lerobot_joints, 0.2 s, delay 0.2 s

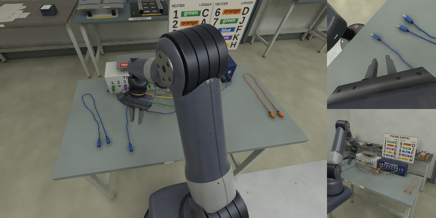R joints -20 36 84 16 75 -139, 429 208 92, -32 16 -93, 47 88 0, 25. Torso joints 447. Base. Head -9 50. Camera 17 161 648, 63 -11 -77, -15 -99 1
{"j1.pos": -19.6, "j2.pos": 35.9, "j3.pos": 83.9, "j4.pos": 16.4, "j5.pos": 75.2, "j6.pos": -138.8, "grip.pos": 23, "t1.pos": 446.9, "forward.pos": 0.0, "left.pos": 0.0, "turn_left.pos": 0.0, "pan.pos": -8.7, "tilt.pos": 50.4}

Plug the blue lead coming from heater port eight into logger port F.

{"j1.pos": -29.6, "j2.pos": 35.9, "j3.pos": 88.4, "j4.pos": 10.8, "j5.pos": 74.7, "j6.pos": -156.4, "grip.pos": 23, "t1.pos": 446.9, "forward.pos": 0.0, "left.pos": 0.0, "turn_left.pos": 0.0, "pan.pos": -8.7, "tilt.pos": 50.3}
